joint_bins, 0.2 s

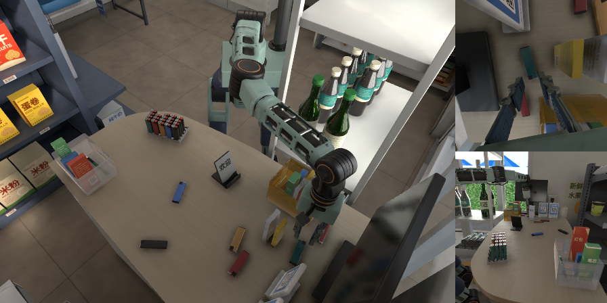R joints 10 84 83 47 -86 86 65, 721 137 65, 11 -4 -99, -49 -87 -2, 32. Torso joints 381. Base. Camera 1075 -85 866, -63 0 -77, 0 100 0

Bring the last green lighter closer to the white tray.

128 129 127 128 128 126 129 59 128 128 128 128
